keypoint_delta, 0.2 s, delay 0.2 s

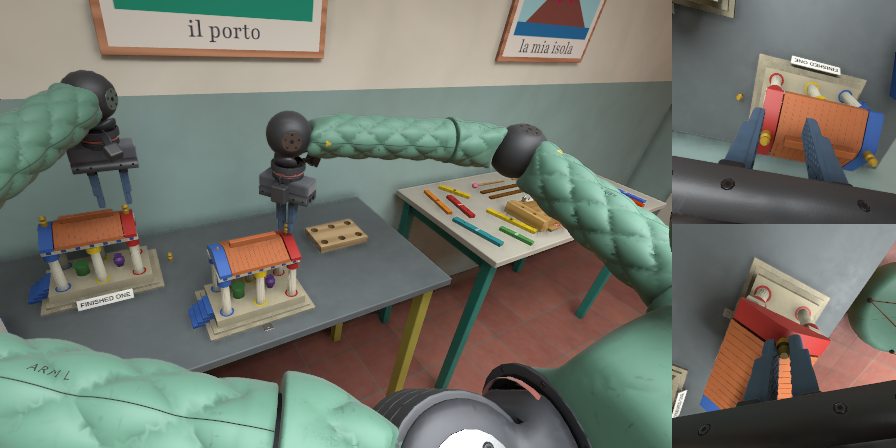R -67 451 698, 0 100 0, 93 0 -36, 12. L -423 410 683, 0 100 0, -87 0 -49, 38. Camera 651, 5 53 85, 100 -9 0

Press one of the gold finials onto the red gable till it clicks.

R500509500511500495489500504 L500500500
